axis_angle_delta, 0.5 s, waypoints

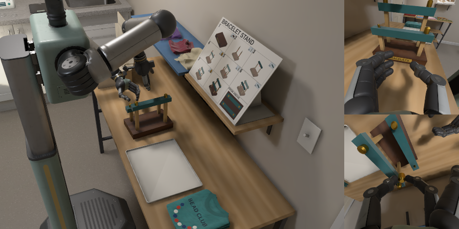R 425 79 253, 23 -6 -97, 36 93 3, 14, tips 0 -16 145, 23 102 130, 0 15 145, -23 102 130. L 386 232 90, 20 -94 -26, -98 -21 0, 36, tips 0 28 144, 23 -26 147, 0 -26 146, -23 -26 146. Base. Camera -21 -1181 1113, 33 72 -61, 92 -39 3

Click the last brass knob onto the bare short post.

right position: 4.9 3.7 -4.9; rotation: 0.01 -0.02 -1.00 8.2; gripper: 0.0; thumb: 0.0 0.5 -0.2; index: 0.0 -0.1 0.1; middle: 0.0 -0.7 -0.3; ring: 0.0 -0.1 0.0
left position: 0.0 0.0 0.0; thumb: 0.0 0.1 0.0; index: 0.0 0.0 0.0; middle: 0.0 0.0 0.0; ring: 0.0 0.0 0.0
